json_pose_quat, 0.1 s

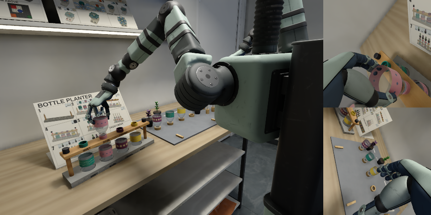R 388 -236 1132, 1 0 -100, 65 76 1, 81, tips 13 -10 103, 18 89 104, 3 90 105, -11 90 102. L 397 452 1000, -1 0 -100, 34 -94 0, 49, tips 13 -8 105, 20 -69 105, 5 -70 105, -8 -34 51. Base. Camera -284 471 1218, 88 -38 -28, -41 -91 -5
{"right": {"position": [0.388, -0.236, 1.132], "rotation": [0.003, 0.343, 0.939, 0.002], "gripper": 0.081, "thumb": [0.013, -0.010, 0.103], "index": [0.018, 0.089, 0.104], "middle": [0.003, 0.090, 0.105], "ring": [-0.011, 0.090, 0.102]}, "left": {"position": [0.397, 0.452, 1.000], "rotation": [0.000, -0.985, -0.173, 0.003], "gripper": 0.049, "thumb": [0.013, -0.008, 0.105], "index": [0.020, -0.069, 0.105], "middle": [0.005, -0.070, 0.105], "ring": [-0.008, -0.034, 0.051]}, "base": [0.000, 0.000, 0.000]}

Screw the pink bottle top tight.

{"right": {"position": [0.388, -0.236, 1.133], "rotation": [0.003, 0.343, 0.939, 0.001]}, "left": {"position": [0.397, 0.451, 1.001], "rotation": [0.005, -0.998, 0.058, 0.004], "gripper": 0.034, "thumb": [0.013, -0.024, 0.103], "index": [0.019, -0.062, 0.104], "middle": [0.005, -0.063, 0.103], "ring": [-0.008, -0.034, 0.050]}}
